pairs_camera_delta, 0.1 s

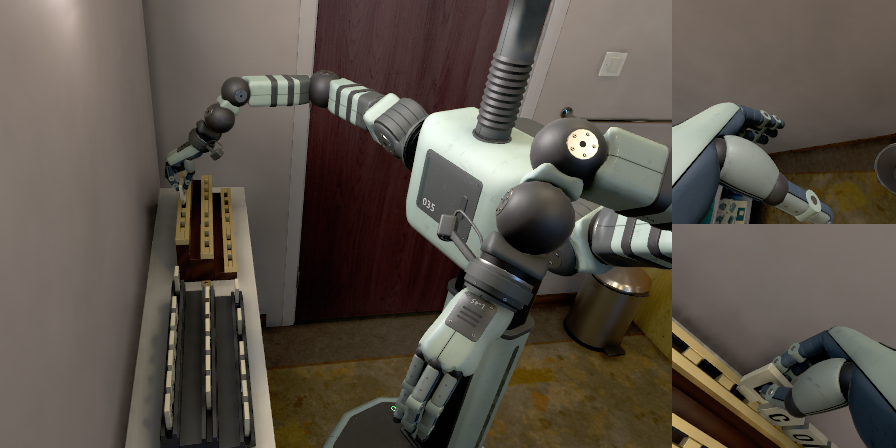R -384 -96 1305, -10 83 54, -99 -1 -16, 3, tips 13 30 104, 20 46 105, 5 47 105, -8 36 47. L 99 169 541, -10 83 55, 66 -36 66, 81, tips 13 10 103, 18 -89 104, 3 -89 105, -11 -90 102. Base. Camera 862, 10 -83 -55

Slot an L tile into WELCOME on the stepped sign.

R: position x=-1 y=+1 z=+1 rotation rx=-0.5 ry=-1.4 rz=+0.1 grip=-3 thumb thumb_x=+1 thumb_y=+12 thumb_z=-4 index index_x=-1 index_y=-6 index_z=-2 middle middle_x=+0 middle_y=-6 middle_z=-3 ring ring_x=+0 ring_y=+0 ring_z=+0 | L: position x=+0 y=+0 z=+0 | base forward=+0 left=+0 turn_left=+0.0
